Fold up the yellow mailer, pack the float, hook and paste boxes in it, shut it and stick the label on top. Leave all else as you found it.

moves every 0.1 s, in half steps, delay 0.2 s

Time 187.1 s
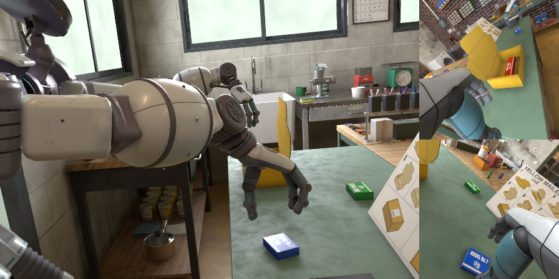C513 R529588442500600500596500526081t521507653i530608655m506609655e432513347 L532578646504600492449509586060t522482653i530402655m506402654e411542662

R511580502t500505500i500495500m500495500
R507568503t500505500m500495500e520510511
R502558502i500499500m500499500e515506508
R500548500t500507500i500496500m500498499e513508508
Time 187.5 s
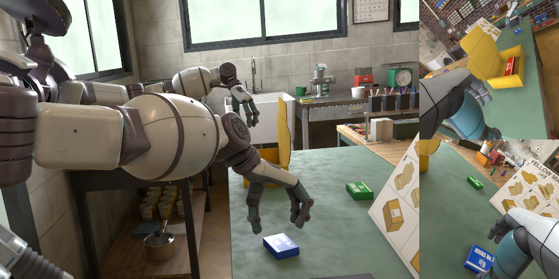C513 R531599443500600500596500527075t521511653i530606655m506606655e435515348 L532578646504600492449509586060t522482653i530402655m506402654e411542662

R500528498t500501500i500499500m500499500
R500510500t500499500
hold
Rt500501500i500498500m500498500
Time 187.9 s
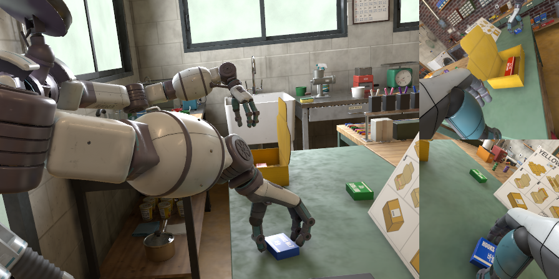C513 R531609443500600500596500527066t522516653i530602655m506603654e438517350 L532578646504600492449509586060t522482653i530402655m506402654e411542662

Rt500505500i500495500m500495500
Rm500495500
Rt500504500i500495500m500495500
Rt500504500i500495500m500495500
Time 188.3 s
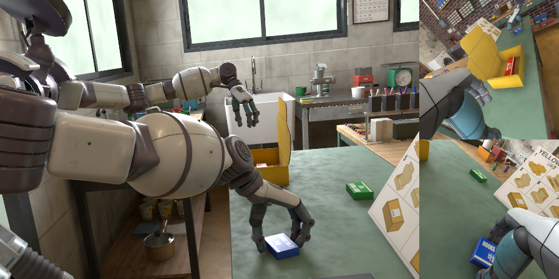C513 R531610443500600500596500527064t521516653i530600655m506601655e438517350 L532578646504600492449509586060t522482653i530402655m506402654e411542662

Ri500495500m500495500
Rt500504500i500495500m500495500
Rt500499500i500499500m500499500
Rt500503500i500498500
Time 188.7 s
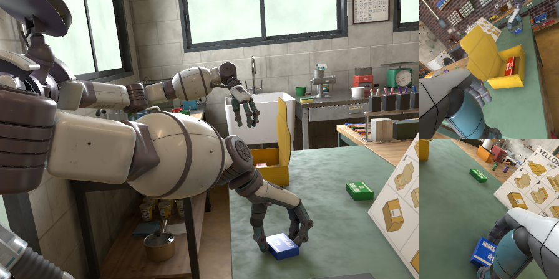C513 R531610443500600500596500527054t522520653i530594655m506594655e438517350 L532578646504600492449509586060t522482653i530402655m506402654e411542662

Rt500507499i500497499m500499499
Rt500510499i500495499m500497499
hold
Rt501510499i500494499m500495499
Ri500493499
hold
R500492500m500496499
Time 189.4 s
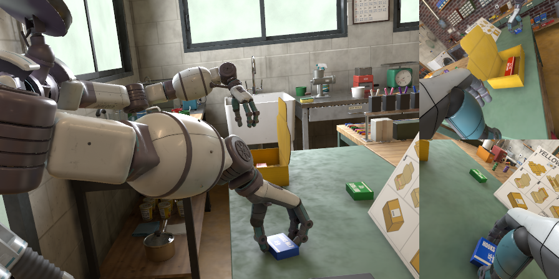C513 R531610443500600500596500527051t521522653i530592654m506593654e438517350 L532578646504600492449509586060t522482653i530402655m506402654e411542662

R500454500
R500414502500498500500
R498402512500496500500
R499416531498492500500e507478503
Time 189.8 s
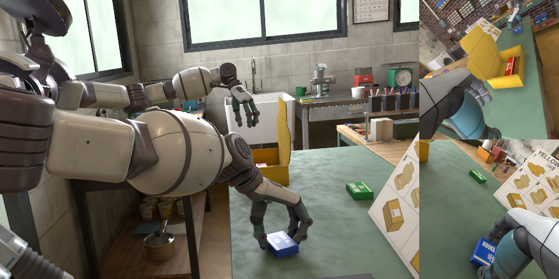C513 R531606443500600501596500527050t522522653i530592654m506593654e437516349 L532578646504600492449509586060t522482653i530402655m506402654e411542662

R502446562498484498500e533474517
R503472591499476496500e554478532
R501490605499472496500
R502492609499470496500
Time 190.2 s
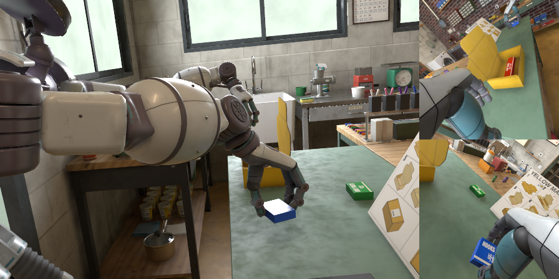C513 R531588450501600500594499534050t522522653i530592654m506593654e438512350 L532578646504600492449509586060t522482653i530402655m506402654e411542662

R500494609499470496500e572486553
R500494609499470494500e570486557
R500494609499470494500e569484560
R500496609501470496500e565486562
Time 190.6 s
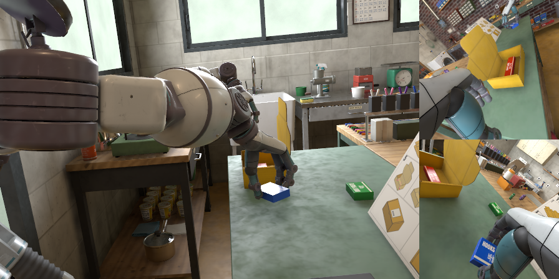C513 R532587473504600500585497553050t522522653i530592654m506593654e453509360 L532578646504600492449509586060t522482653i530402655m506402654e411542662

R504496609500472498500e566486568
R506490610500472498500e565484572
R506496610500474500500e564488579
R512492610500478502500e560486583
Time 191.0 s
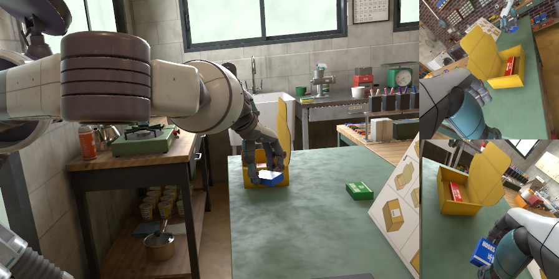C513 R532585496507600500571495570050t522522653i530592654m506593654e468505374 L532578646504600492449509586060t522482653i530402655m506402654e411541662

R514492609500480502500e560490591
R514496609501478504500e554494592 Le500504502
R514496609501478504500e551496597
R516486611501480504500e545490598
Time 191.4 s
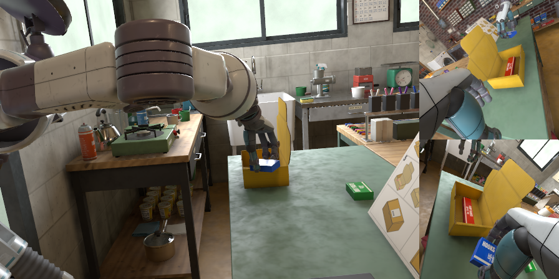C513 R534585523506600500556497583050t522522653i530592654m506593654e484503398 L532579646504600492449509586060t522482653i530402655m506402654e411543663

R512500608499480504500e543508602
R516496609501480504500e537510601
R512504599501482504500
R512512585500484502500
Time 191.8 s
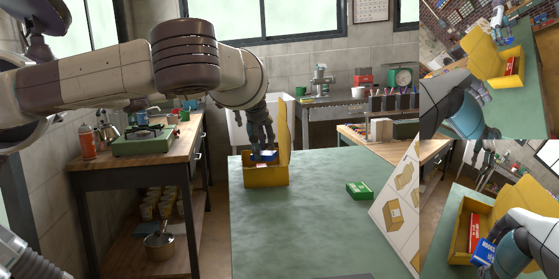C513 R537583546502600500542499591050t522522653i530592654m506592654e493503420 L532579646504600492449509586060t522482653i530402655m506402654e411542663

R504548550500490502500
R504566522e509538527
R503570504e504532512
R500560498e503530508
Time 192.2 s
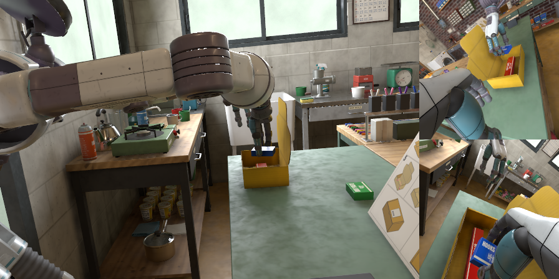C513 R539587561499600499533501594050t522522653i530592654m506592654e497508432 L532579646504600492449509586060t522482653i530402655m506402654e411541663

R500550498e500524502
R500542500t500507499i500496500m500497500
R502522500t500502500i500499500m500499500
Rt500499500i500500499m500501500
